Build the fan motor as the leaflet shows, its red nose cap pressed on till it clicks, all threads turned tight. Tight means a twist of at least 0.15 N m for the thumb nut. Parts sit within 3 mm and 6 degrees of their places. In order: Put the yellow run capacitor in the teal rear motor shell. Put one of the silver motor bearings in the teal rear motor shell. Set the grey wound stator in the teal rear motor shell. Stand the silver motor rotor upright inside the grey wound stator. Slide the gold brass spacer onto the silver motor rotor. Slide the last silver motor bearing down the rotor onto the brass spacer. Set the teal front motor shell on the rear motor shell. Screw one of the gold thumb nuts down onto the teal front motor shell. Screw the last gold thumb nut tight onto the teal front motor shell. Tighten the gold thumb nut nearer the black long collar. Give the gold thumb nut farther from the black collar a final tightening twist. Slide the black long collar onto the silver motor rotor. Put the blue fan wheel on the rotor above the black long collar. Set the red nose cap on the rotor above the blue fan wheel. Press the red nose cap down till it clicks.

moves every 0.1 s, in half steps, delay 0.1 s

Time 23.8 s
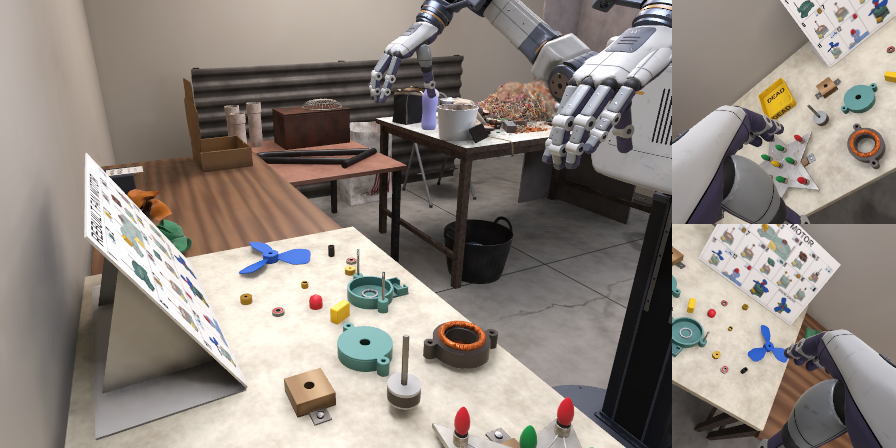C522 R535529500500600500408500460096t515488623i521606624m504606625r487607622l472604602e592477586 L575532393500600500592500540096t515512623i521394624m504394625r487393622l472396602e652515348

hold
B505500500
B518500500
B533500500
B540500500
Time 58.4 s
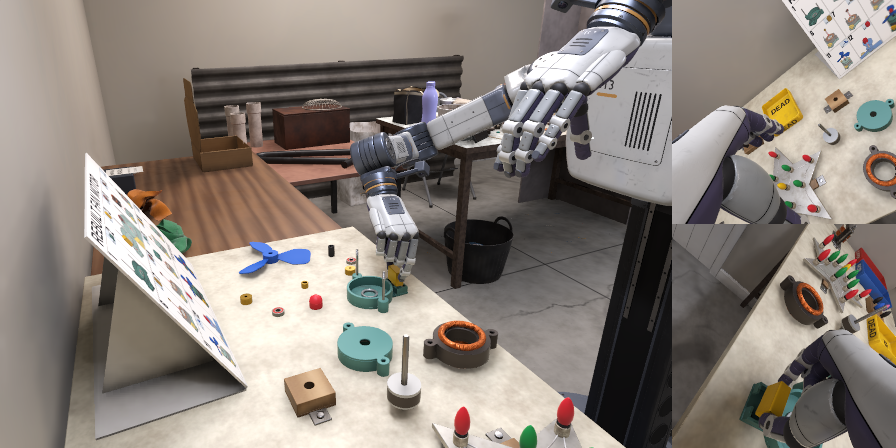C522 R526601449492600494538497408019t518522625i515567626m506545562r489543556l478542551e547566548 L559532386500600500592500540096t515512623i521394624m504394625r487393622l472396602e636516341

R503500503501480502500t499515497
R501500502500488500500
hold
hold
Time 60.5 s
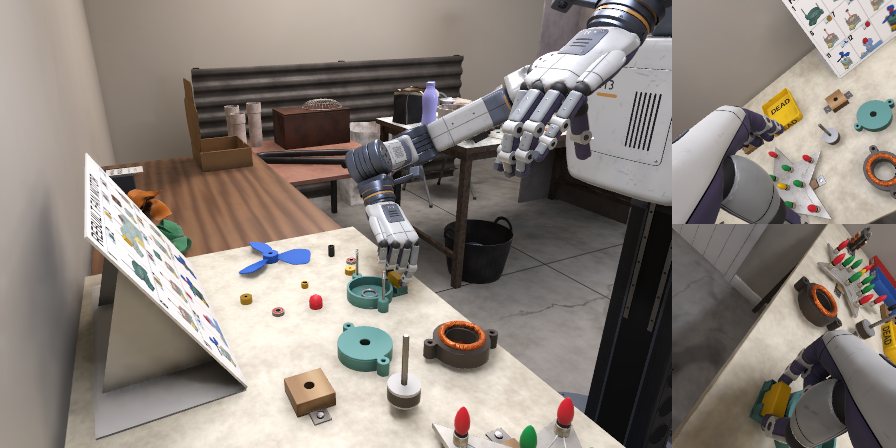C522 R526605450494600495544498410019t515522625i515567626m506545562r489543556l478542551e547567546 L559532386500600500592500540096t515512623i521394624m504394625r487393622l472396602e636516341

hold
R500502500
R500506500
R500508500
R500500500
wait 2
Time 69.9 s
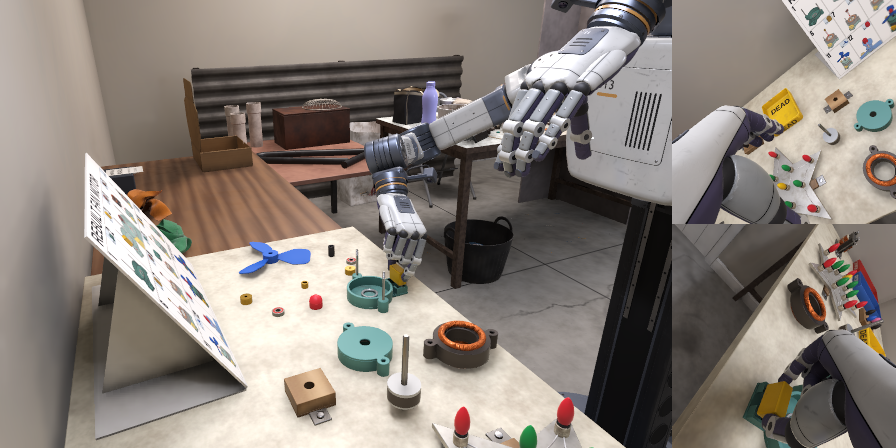C522 R527601450480597487542496409019t515522625i515568626m507545563r489542557l478542551e550568553 L559531386500600500592500540096t515512623i521394624m504394625r487393622l472396602e636516341

hold
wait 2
R499502498
R499506498
R499508498
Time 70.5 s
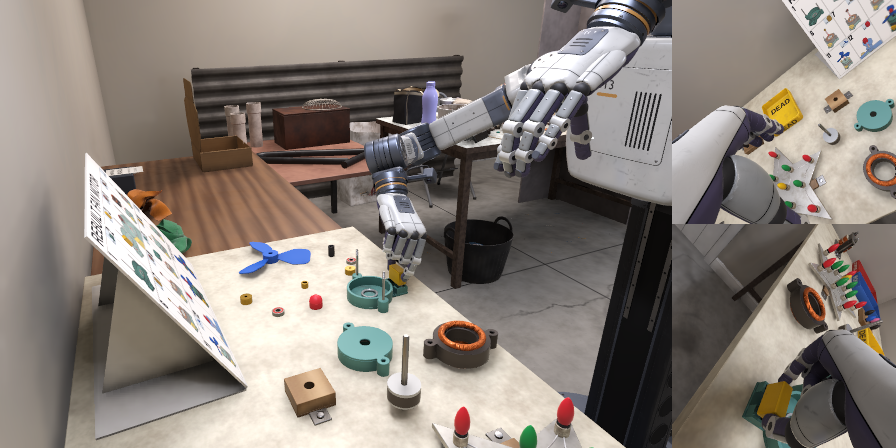C522 R527602450480597486542496409019t515522625i515568626m507545563r489542557l478542551e550568553 L559532386500600500592500540096t515512623i521394624m504394625r487393622l472396602e636516341

R500508500
R500510500
R501514502t503514497r500501499
R500500500
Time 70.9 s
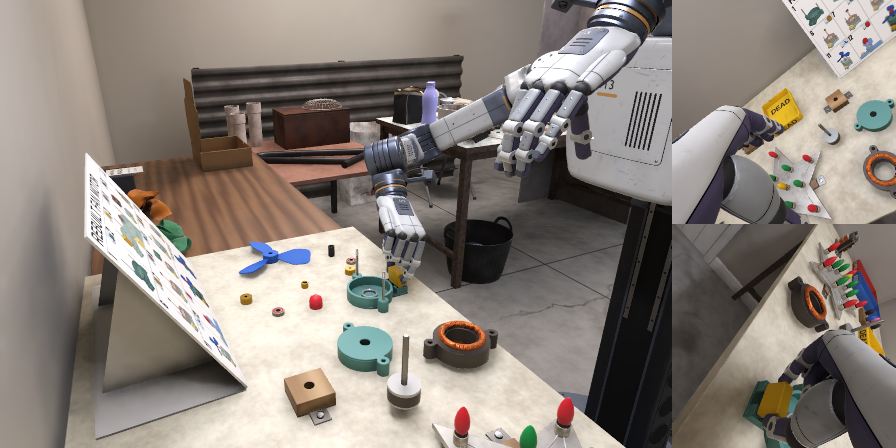C522 R527602450479597486542496409019t514523624i514568626m507545563r489542557l478542551e551568553 L559531386500600500592500540096t515512623i521394624m504394625r487393622l472396602e636515341

hold
hold
hold
hold
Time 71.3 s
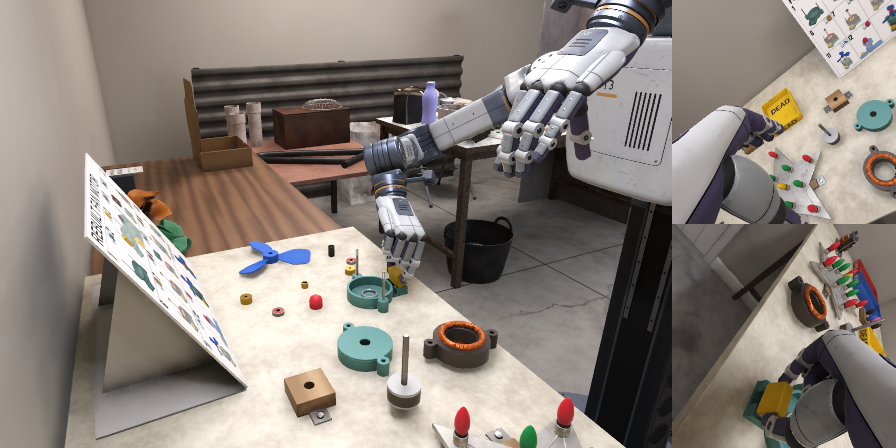C522 R527603450480597487542496409019t516523625i515568626m507545563r490543556l478542551e550568553 L559532386500600500592500540096t515512623i521394624m504394625r487393622l472396602e636516341

hold
R501500502
hold
R500498503
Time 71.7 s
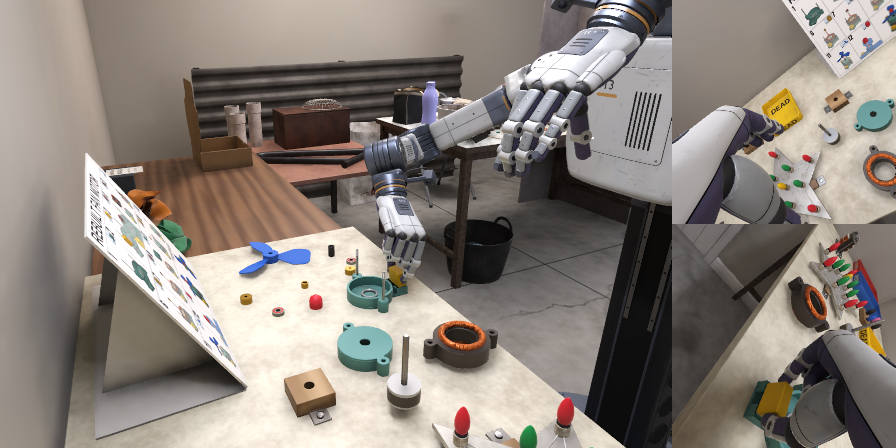C522 R527602450480597487542496409019t516523625i515568626m507545563r490543556l478542551e551568553 L559532386500600500592500540096t515512623i521394624m504394625r487393622l472396602e636516341

R498500501
R498502501
R500506500t500514497
R501508502
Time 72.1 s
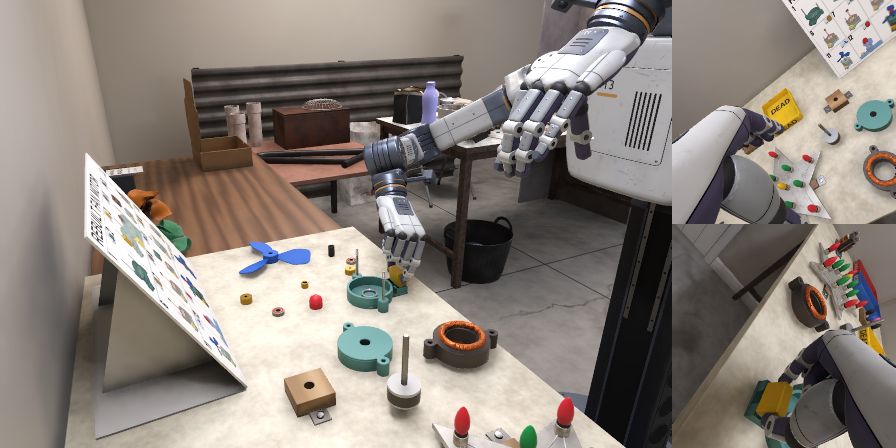C522 R527602450480597486542496409019t516523625i515568626m507545563r490543556l478542551e551568553 L559532386500600500592500540096t515512623i521394624m504394625r487393622l472396602e636515341

R501512502
R501516502
R500500500
hold
